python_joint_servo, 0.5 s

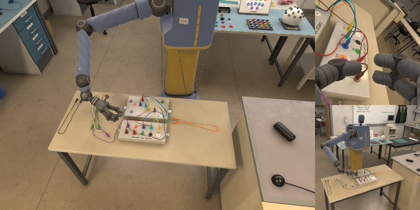R joints 47 76 -68 88 -23 46 106, 774 -487 150, 39 85 -36, 84 -16 52, 17, tips 0 -20 158, 15 19 160, -15 19 160. Torso joints 725. Base. Camera 1591 -227 1249, -64 -1 -77, -1 100 0
arm.servo_j([0.825, 1.323, -1.183, 1.535, -0.405, 0.794, 1.858])
arm.gripper.move(0.017)
arm.move_thumb(0.000, -0.020, 0.158)
arm.move_index(0.015, 0.019, 0.160)
arm.move_middle(-0.015, 0.019, 0.160)
torso.move(0.725)
base.move(0.000, 0.000, 0.000)

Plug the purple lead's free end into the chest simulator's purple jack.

arm.servo_j([1.122, 1.309, -1.337, 1.544, -0.795, 0.552, 1.068])
